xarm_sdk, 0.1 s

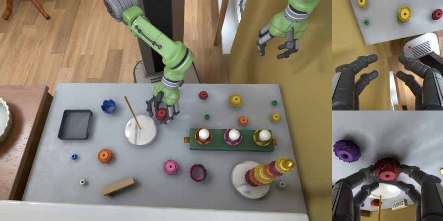R 507 -118 28, 28 -36 -89, 79 61 0, 43, tips 18 -29 148, 18 30 148, -18 26 147, -18 -26 147. L 449 287 201, -8 4 -100, -48 -88 0, 38, tips 18 27 147, 18 -27 147, -18 -27 147, -18 27 147. Base. Camera 836 -131 753, -43 5 -90, 23 97 -5
right.set_servo_cartesian([507.3, -118.2, 28.2, -179.8, 26.8, 128.0])
right.set_gripper_position(290)
right.move_thumb(18.4, -28.7, 147.7)
right.move_index(18.4, 30.3, 147.5)
right.move_middle(-18.4, 26.2, 146.9)
right.move_ring(-18.4, -26.2, 146.9)
left.set_servo_cartesian([449.1, 287.1, 200.5, 179.9, 5.0, -28.6])
left.set_gripper_position(253)
left.move_thumb(18.4, 27.0, 146.6)
left.move_index(18.4, -26.5, 146.6)
left.move_middle(-18.4, -26.5, 146.6)
left.move_ring(-18.4, 26.5, 146.6)
base.move(0.0, 0.0, 0.0)

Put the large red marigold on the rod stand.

right.set_servo_cartesian([507.8, -117.9, 28.7, -179.8, 26.8, 128.8])
right.set_gripper_position(189)
right.move_thumb(18.4, -24.8, 146.2)
right.move_index(18.4, 22.8, 145.5)
right.move_middle(-18.4, 23.2, 145.4)
right.move_ring(-18.4, -23.2, 145.4)
left.set_servo_cartesian([454.8, 276.4, 199.7, 180.1, 7.0, -47.0])
left.set_gripper_position(254)
left.move_index(18.4, -26.9, 146.7)
left.move_middle(-18.4, -26.9, 146.7)
left.move_ring(-18.4, 26.8, 146.7)
base.move(0.1, 0.0, 0.0)
